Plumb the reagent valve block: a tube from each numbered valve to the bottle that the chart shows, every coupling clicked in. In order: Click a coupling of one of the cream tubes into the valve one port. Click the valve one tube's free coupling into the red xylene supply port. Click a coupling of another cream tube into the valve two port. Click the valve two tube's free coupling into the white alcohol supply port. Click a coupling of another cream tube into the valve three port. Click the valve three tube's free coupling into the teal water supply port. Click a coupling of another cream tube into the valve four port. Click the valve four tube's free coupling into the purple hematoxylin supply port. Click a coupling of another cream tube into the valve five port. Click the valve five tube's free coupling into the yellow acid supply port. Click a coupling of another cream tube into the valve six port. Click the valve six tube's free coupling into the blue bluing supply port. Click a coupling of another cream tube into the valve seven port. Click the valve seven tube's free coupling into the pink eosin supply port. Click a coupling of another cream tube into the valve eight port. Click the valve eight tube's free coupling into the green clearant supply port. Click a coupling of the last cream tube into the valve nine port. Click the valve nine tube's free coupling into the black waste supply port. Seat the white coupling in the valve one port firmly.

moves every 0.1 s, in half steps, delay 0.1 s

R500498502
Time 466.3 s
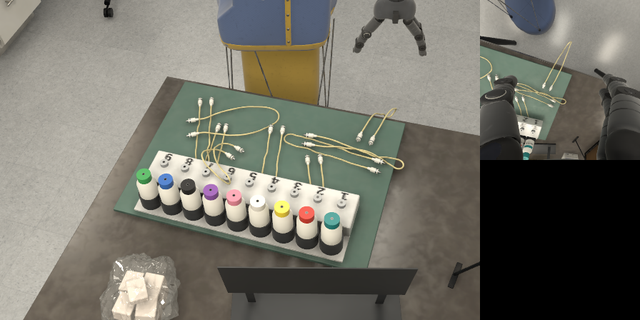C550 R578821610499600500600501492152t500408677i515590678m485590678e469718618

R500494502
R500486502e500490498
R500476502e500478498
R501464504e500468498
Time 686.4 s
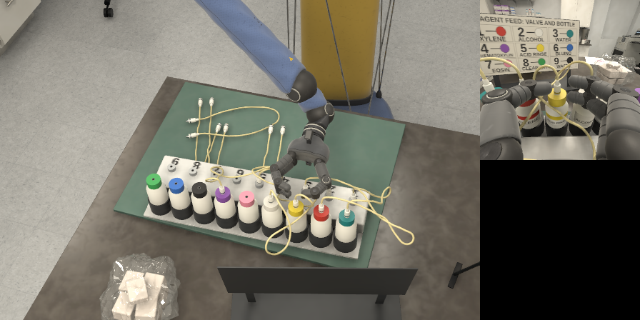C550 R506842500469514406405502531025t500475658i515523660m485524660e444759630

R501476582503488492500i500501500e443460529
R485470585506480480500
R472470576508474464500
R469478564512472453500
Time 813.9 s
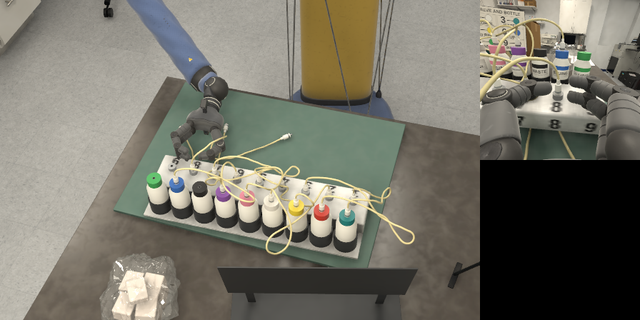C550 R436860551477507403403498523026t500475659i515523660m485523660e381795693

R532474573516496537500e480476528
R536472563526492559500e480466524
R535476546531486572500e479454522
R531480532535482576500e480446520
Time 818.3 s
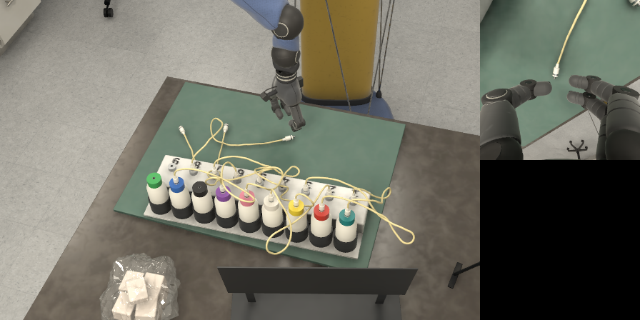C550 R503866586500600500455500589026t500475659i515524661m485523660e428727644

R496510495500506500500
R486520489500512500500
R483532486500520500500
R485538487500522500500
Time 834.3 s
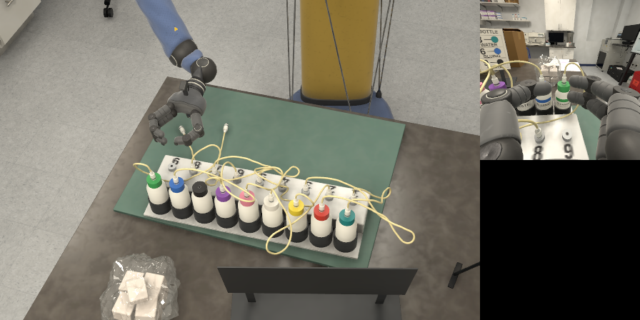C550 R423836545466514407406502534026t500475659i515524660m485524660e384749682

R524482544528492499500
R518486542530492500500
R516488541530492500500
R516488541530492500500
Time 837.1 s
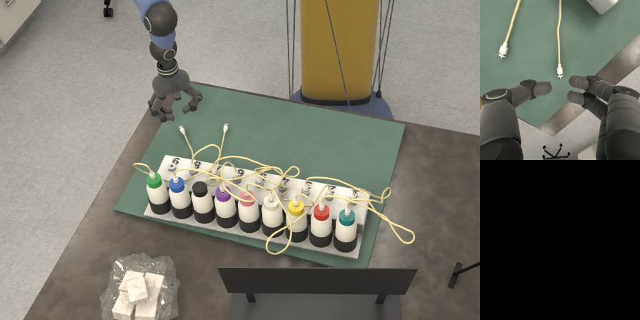C550 R420866599500600500405500470026t500475659i515524660m485524660e379740692

R512532477500486500500
R510538478498484501500
R508538488498490501500
R505534496500496500500
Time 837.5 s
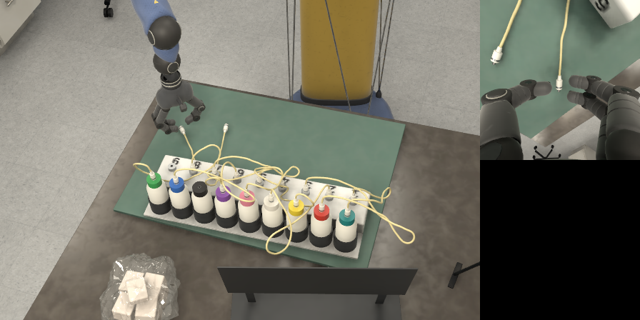C550 R422874594500600500408500461026t500475659i515524660m485524660e382743686

R503530501
R503526501498500501500e503512492
R502520504
R503514503t500505500i500496500m500495500
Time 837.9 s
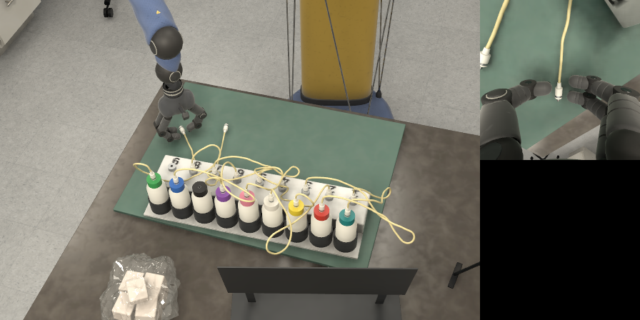C550 R422882593500600500408500460026t500475659i515524660m485524660e384746683

R503510501t500506500i500495500
R503508501m500495500
Rt500503500i500495500m500495500
Rt500502500i500495500m500495500
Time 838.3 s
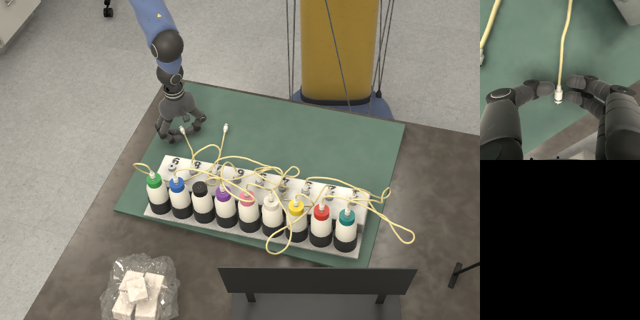C550 R422884593500600500408500460016t500480658i515518660m485519660e384747682

Rt500503500i500495500m500495500
Rt500503500i500495500m500495500
Rt500504500i500495500m500495500
Rt500504500i500495500m500495500
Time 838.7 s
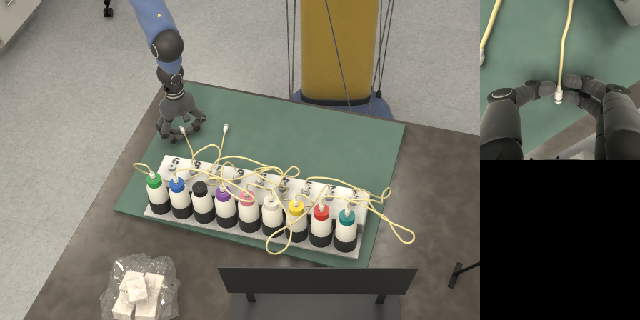C550 R422884593500600500408500460009t500482658i515513660m485515660e384747682

R501500502t500501500i500495500m500500501
Rt500498500i500495500m500501500
Rt500503498i500498499m500497499
R503498503t500507497i500497498m500494498
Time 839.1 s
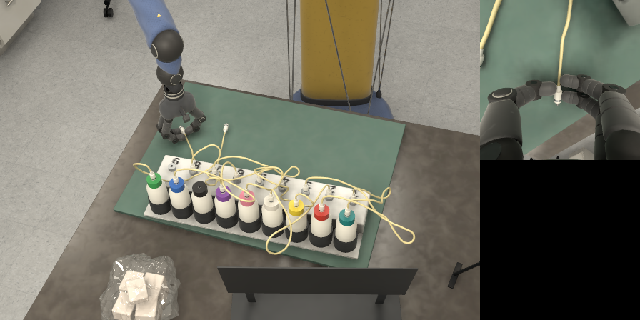C550 R422884593500600500408500460005t500483658i515508660m485513660e384747682

R503498503t500510496i500495497m500492497
Ri500495497
Rt500508496i500494497m500492497
R503496503
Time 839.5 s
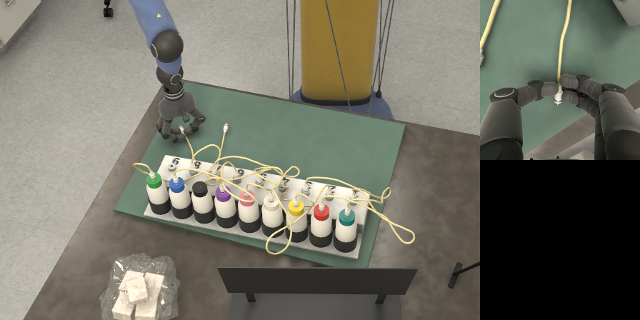C550 R422884593500600500408500460001t500486658i515508659m485513660e384747682

R504490500
R504484500t500508496m500491496
R505476496t500505497i500497498m500493497
R506468493t500503498i500499499m500495498
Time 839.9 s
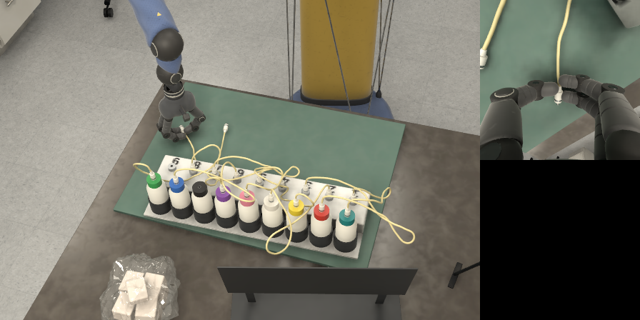C550 R422881592500600500408500460001t500486658i515507659m485513660e384746682

R507460491
R509458490t500504499i500498499
R508472492
R504488498
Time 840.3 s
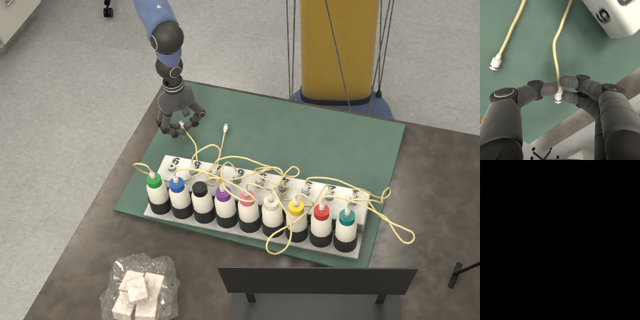C550 R423874590500600500408500460002t500486658i515508659m485513661e385743682

hold
hold
R507490501505504502500t500505497i500497498m500494497
R513484501510510502500t500506497i500496498m500493497
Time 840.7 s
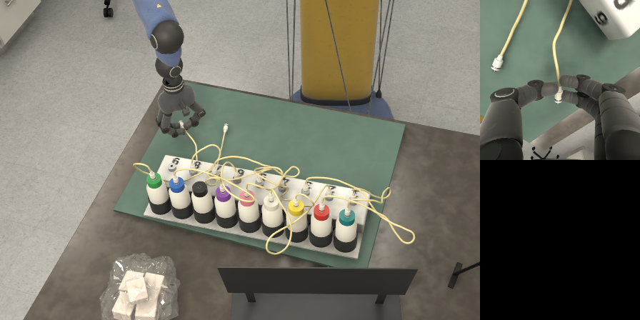C550 R423874590500600500408500460002t500486658i515508660m485513661e385743682

R520484500512514503500t500507496i500495497m500492496
R520486502515516504500t500506497i500496498m500493497
R518488501514516507500t500507496i500495497m500491496
R517492504513514505500t500508495i500494496m500490495
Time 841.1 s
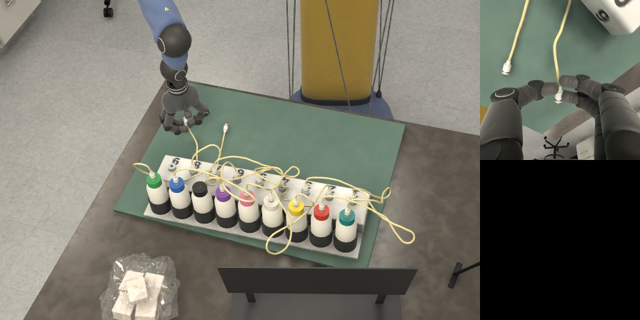C550 R426871590498599510404501470001t500486658i515507660m485513661e390741675

R507494512508508503500t500510495i500493496m500489495
R498494520t500507496i500496497m500492496e502494499
R493494538t500506497i500497498m500493497e485498520
R490492552t500507496i500495497m500492496e473504534
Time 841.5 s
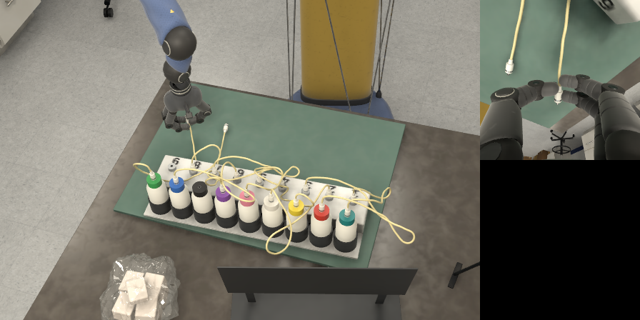C550 R427870594496599515403500475002t500486659i515508660m485513661e392740673

R486492567t500508495i500493496m500491495e465504546
R483488577t500511493i500491495m500489495e465500550
R483488581t500512492i500490494m500488494e464504553
R482488584t500513491i500489493m500487493
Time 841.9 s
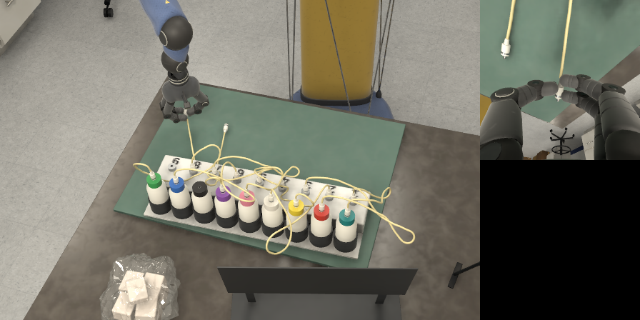C550 R425870603496599514403500475002t500486660i515508661m485513661e386739680

R482490584t500515490i500488492m500486492
R480490585
R480490585
R480492585
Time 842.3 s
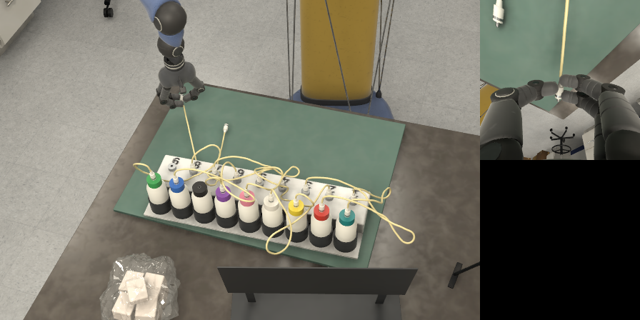C550 R421868618496599513403500475002t500486660i515508661m485513661e377740696

R481492587e474508555
R481492591
R480492594
R478492595
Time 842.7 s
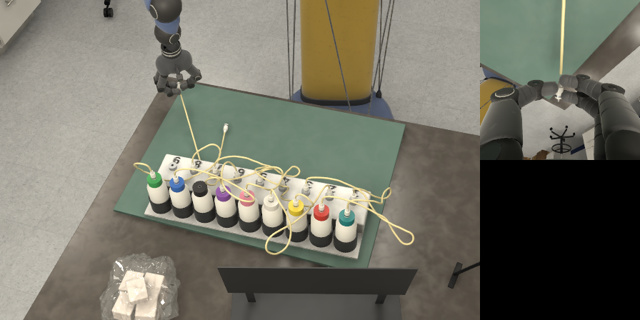C550 R418867629496599513403500475002t500486660i515508661m485513661e373741705

R478492595
R478494595505502502500
R477494593
R479492592e477520573
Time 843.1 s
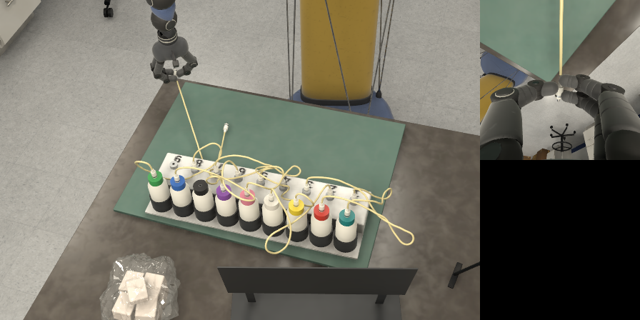C550 R414866644496599514403499476002t500486660i515508661m485513661e367745719

R480494589e481520572
R480494585e483518571
R482494578e487512565
R486494567e492502552
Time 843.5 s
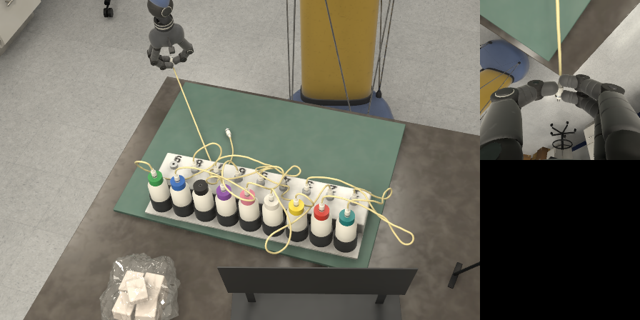C550 R410865659496599515403500476002t500486660i515508660m485513661e363748734

R492494543e494496537
R496496526t500514491i500489493m500486493e496494526
R499498513t500511493i500492495m500489495e497496514
Re499500507
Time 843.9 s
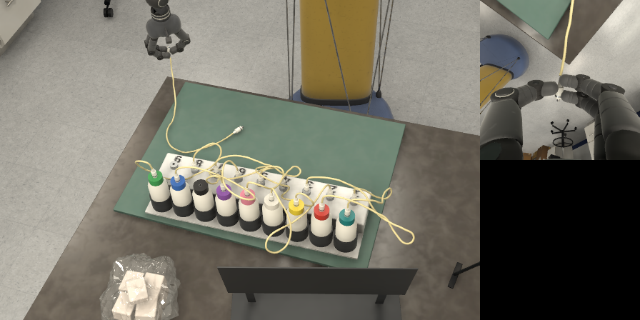C550 R408864668496599515403500476002t500486660i515508661m485513661e362748744

hold
hold
hold
hold
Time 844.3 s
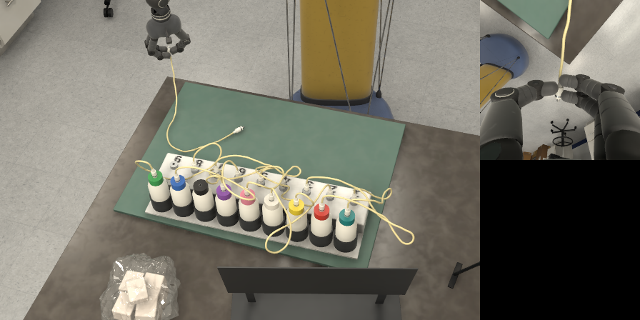C550 R408864668496599515403500476002t500486660i515507660m485513661e362748744

hold
R503496501
Re498500505
hold
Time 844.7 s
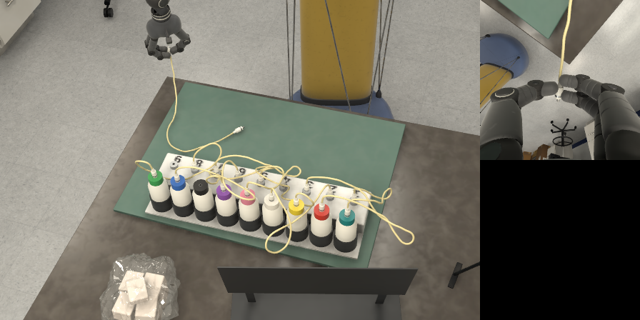C550 R408864668496599515403500476002t500486660i515507660m485513661e362748744

hold
hold
hold
R504488483
R506478463e505484467
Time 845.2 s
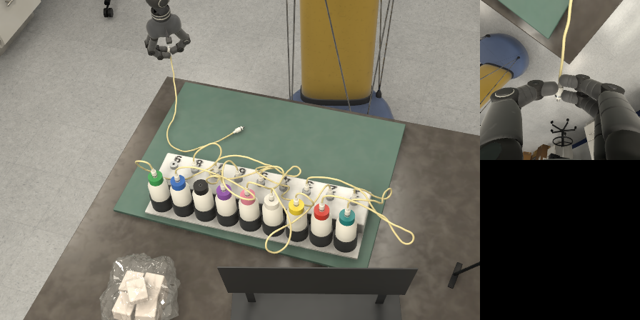C550 R408864668496599515403500476002t500486660i515507660m485513661e362747744

R508470444
R510466432
R511460419498504501500
R512458407494510502500e525454428
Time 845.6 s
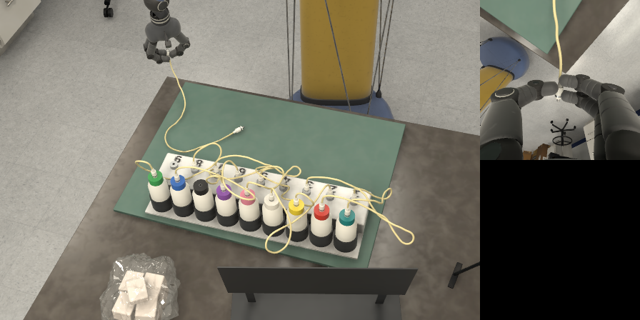C550 R409858654496599516403500476002t500486660i515507660m485513661e366738729

R512456401491524504500e526456434
R512458403485538506500e524470444
R511464415483548507500t500512492i500491495m500488494e514484463
R511470425481554506500t500513491i500490494m500487493e509492476
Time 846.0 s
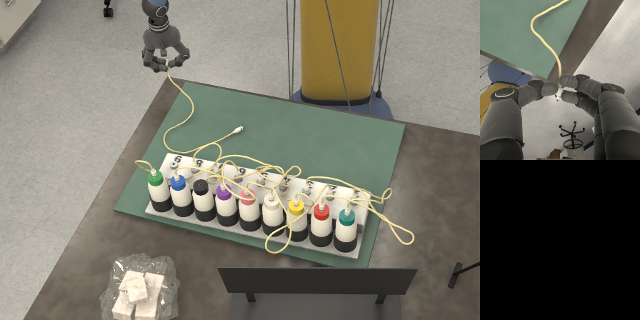C550 R411850632495599510400495498002t500486660i515507660m485513661e371729715

R509476440478556505500t500515491i500489494m500486493e504498489
R509480450477556503500t500515490i500489493m500486492e501502497
R508482457478556501500
R507484460480556498500t500516490
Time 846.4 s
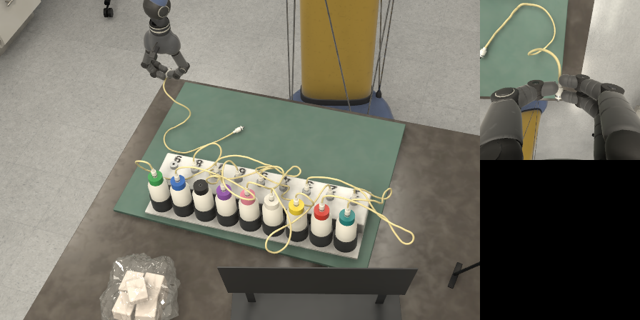C550 R413845619493600497409495541002t500486660i515507660m485513661e372729713

R506486465479556496500
R506486465478554494500
R507486466479554492500e494510511
R508488468480556489500e492516512
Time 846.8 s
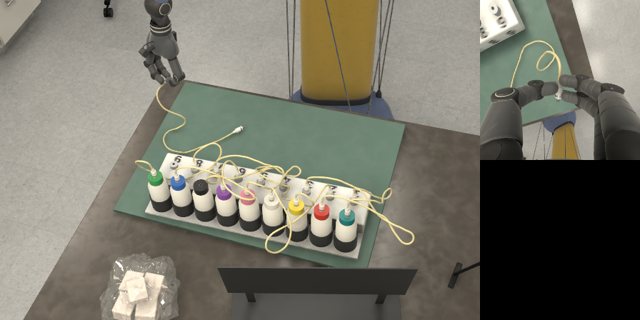C550 R414843611493599487430505572002t500486660i515507660m485513661e371731714

R508488468479556487500e487540515
R505490472479554487500e486542517
R505490472480552485500
R507490471479552483500
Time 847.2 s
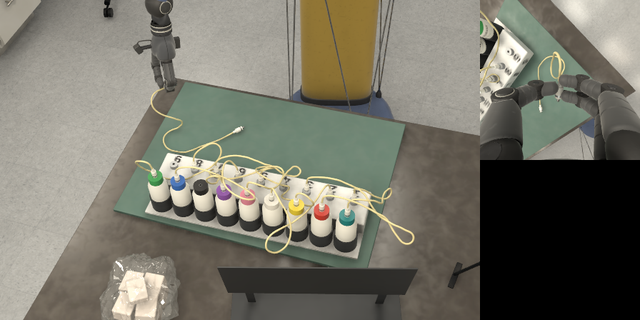C550 R415841603493597475468521592002t500486660i515507660m485513661e369736716

R506492473480554480500
R506492473480552478500
R505492476481550478500e491518519
R505492476481552476500e491518519
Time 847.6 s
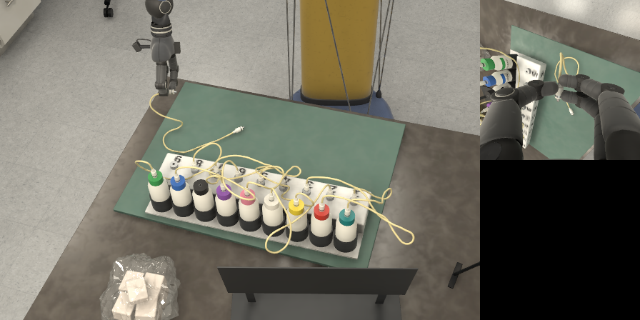C550 R416840595495593463516538591002t500486660i515507660m485513661e368741720

R507492475480550474500e490524522
R507496477481548471500e492522521
R506496480483548470500
R505494481482548469500
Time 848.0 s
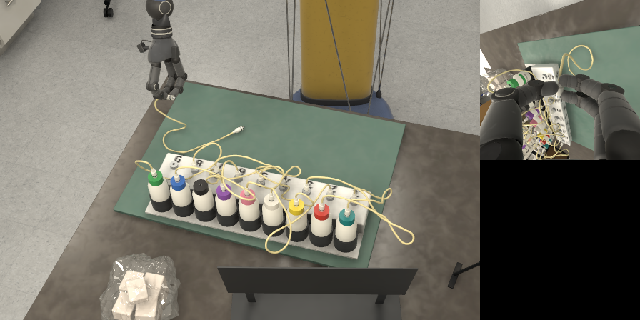C550 R416839590497588453552542575002t500486660i515507660m485513661e366743722

R505496481481546467500
R505496482481546467500
R505496482483546466500
R507498482484544463500
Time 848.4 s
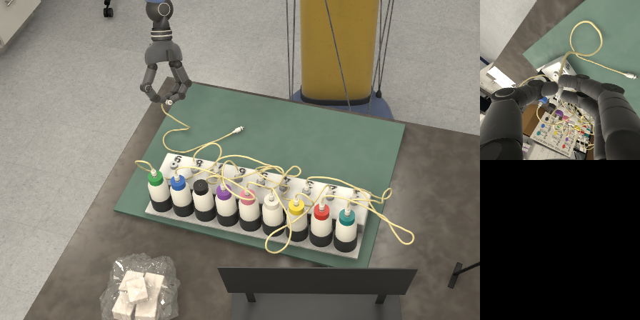C550 R417839584498581442587530540002t500486660i515507660m485513661e365749727

R506498484483542461500e494518520
R504500485483542461500
R504500485483542461500
R505502487482540460500
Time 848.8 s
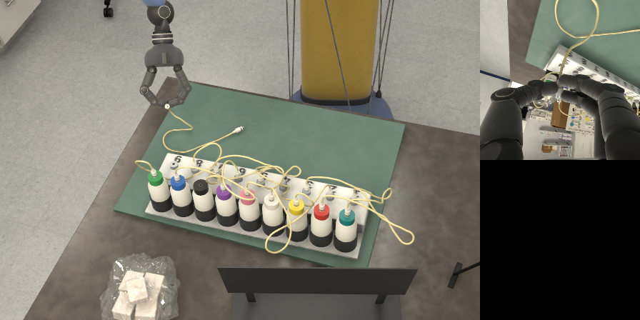C550 R418839579500574433600505506002t500486660i515507660m485513661e364752730

R505500487484538459500
R503500488483538457500
R504500489483538457500
R504502489483536457500
